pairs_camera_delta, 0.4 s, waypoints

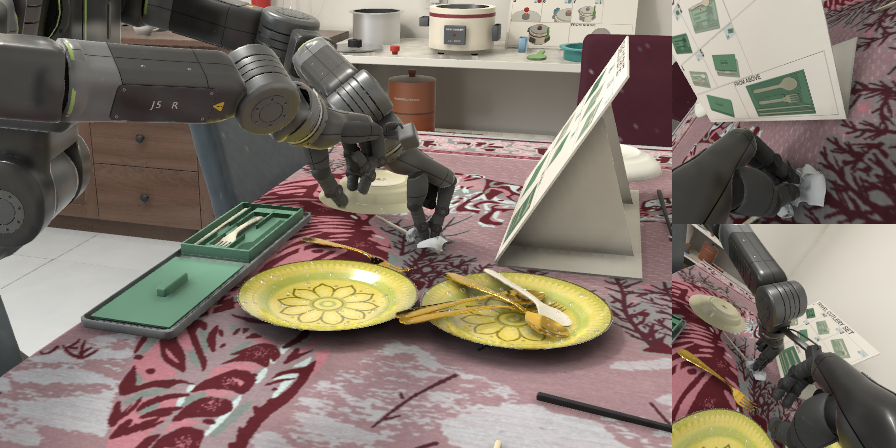R 16 -42 1090, 23 81 55, 60 -56 58, 18, tips 15 31 124, 24 64 125, 7 63 125, -10 41 66, -21 39 59. L 134 12 1294, 1 95 32, -90 15 -41, 0, tips 19 -40 125, 25 -51 126, 5 -43 123, -10 -43 56, -22 -42 51. Base. Camera 1197, -1 -95 -32

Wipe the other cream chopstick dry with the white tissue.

R: position x=+0 y=+0 z=+0 grip=+1 thumb thumb_x=+0 thumb_y=-1 thumb_z=+0 index index_x=+0 index_y=+0 index_z=+0 middle middle_x=+0 middle_y=+0 middle_z=+0 ring ring_x=+0 ring_y=-1 ring_z=-1 little little_x=+0 little_y=+0 little_z=+0 | L: position x=-13 y=-7 z=+26 rotation rx=+0.1 ry=+0.0 rz=+0.1 thumb thumb_x=-3 thumb_y=-15 thumb_z=-5 index index_x=-3 index_y=+9 index_z=-3 middle middle_x=+0 middle_y=+1 middle_z=-1 ring ring_x=+0 ring_y=+0 ring_z=+0 little little_x=+1 little_y=+1 little_z=+0 | base forward=+0 left=+0 turn_left=+0.0
